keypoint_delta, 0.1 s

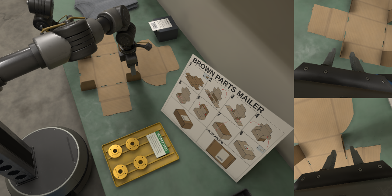R -67 806 704, 6 100 2, 26 0 -97, 44. L -348 808 844, 45 88 12, 26 0 -97, 44. Base. Camera 899, 0 83 56, 100 0 0

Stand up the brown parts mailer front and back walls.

R500501500500500501500500501 L500500500 B500500500
